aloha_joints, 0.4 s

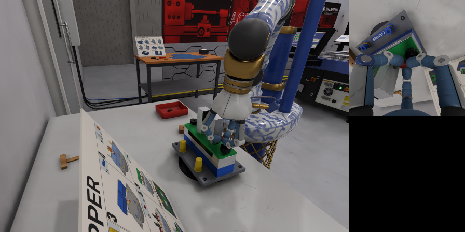R joints -39 35 -23 78 8 72 5, 536 195 125, -2 -9 -100, 98 20 -4, 8, tips 0 -15 132, 6 4 131, -11 6 132. Torso joints 487. Base. Camera 899 411 394, -60 -67 -44, -75 66 2
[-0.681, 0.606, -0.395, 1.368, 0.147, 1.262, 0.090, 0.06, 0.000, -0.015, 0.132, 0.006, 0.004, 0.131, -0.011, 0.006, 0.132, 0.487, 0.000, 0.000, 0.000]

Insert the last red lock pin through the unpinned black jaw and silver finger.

[-0.697, 0.595, -0.433, 1.395, 0.163, 1.252, 0.063, 0.00, 0.000, -0.014, 0.131, 0.006, 0.003, 0.131, -0.009, 0.004, 0.130, 0.487, 0.000, 0.000, 0.000]
